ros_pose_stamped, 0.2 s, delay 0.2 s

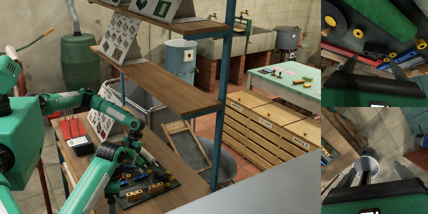R 505 -279 1186, 0 0 -100, 0 -100 0, 110. L 508 319 937, -30 -37 -88, 79 -62 -1, 94. Base. Camera 621 -1097 1957, 5 90 -44, 100 -5 0
right_pose: {position: {x: 0.5055, y: -0.2792, z: 1.1860}, orientation: {x: 1.000, y: 0.000, z: -0.001, w: 0.000}}
right_gripper: {position: 0.1100}
left_pose: {position: {x: 0.5085, y: 0.3192, z: 0.9371}, orientation: {x: 0.871, y: 0.426, z: -0.223, w: 0.104}}
left_gripper: {position: 0.0940}
base: {forward: 0.0000, left: 0.0000, turn_left: 0.000}

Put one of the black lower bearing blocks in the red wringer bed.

right_pose: {position: {x: 0.5056, y: -0.2790, z: 1.1859}, orientation: {x: 1.000, y: 0.000, z: 0.000, w: 0.000}}
left_pose: {position: {x: 0.5097, y: 0.3196, z: 0.9039}, orientation: {x: 0.871, y: 0.426, z: -0.222, w: 0.104}}
